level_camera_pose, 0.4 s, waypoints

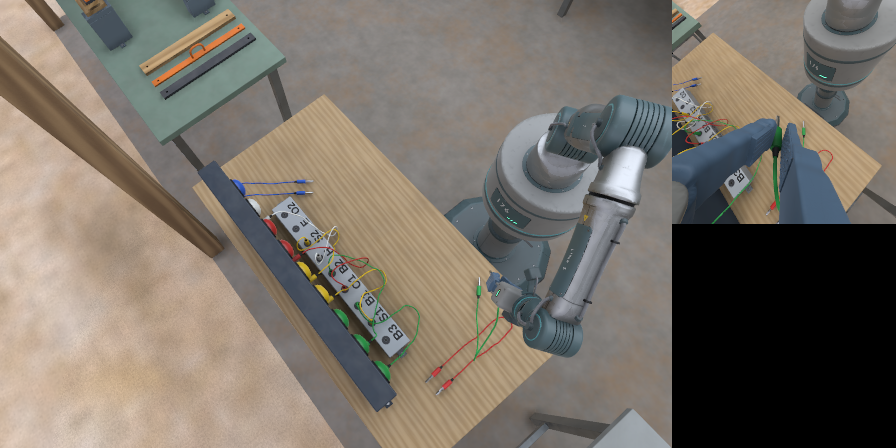R 294 1035 232, -8 82 56, 87 33 -36, 11. Base. Camera 1382, -9 93 36, 100 9 0
R573759308492582556587533464011 B500500500

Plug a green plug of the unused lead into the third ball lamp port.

R575737307487593534577531445000
